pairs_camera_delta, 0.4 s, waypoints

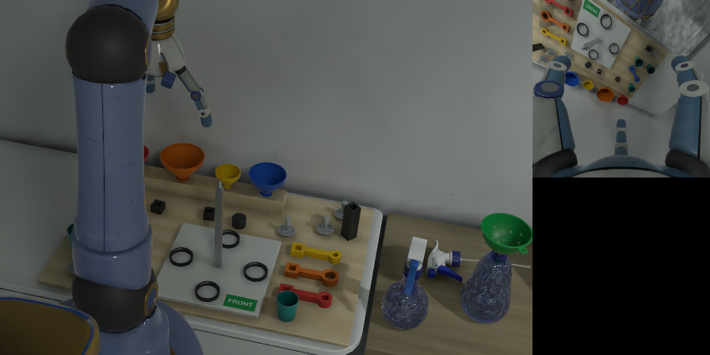R -180 -111 1362, -5 78 62, -97 -17 14, 142, tips 0 -82 147, 71 41 147, -71 41 147. Base. Camera 1140, 5 -78 -62

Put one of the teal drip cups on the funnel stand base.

position x=+1 y=+0 z=-1 rotation rx=+0.1 ry=+0.0 rz=+0.0 | base forward=+8 left=+8 turn_left=-0.5
